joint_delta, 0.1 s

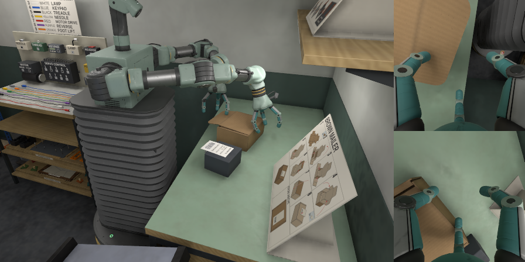R joints 97 -17 -120 39 -106 83 -68, 666 80 90, 35 -13 -93, 15 -97 19, 89, tips 0 -52 147, 45 26 147, -47 25 147. L joints 91 55 -94 124 -112 87 -107, 406 192 91, 0 -26 -97, -87 -48 13, 115, tips 0 65 147, 58 -34 146, -56 -32 146. Torso joints 311. Base. Camera 571 -1003 645, -19 85 -49, 98 22 1

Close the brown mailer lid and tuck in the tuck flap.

R500500500501499499503501t500501500i500500500m499500500 L488519496530487491514499t500500500i499502500m500500500 B500500500
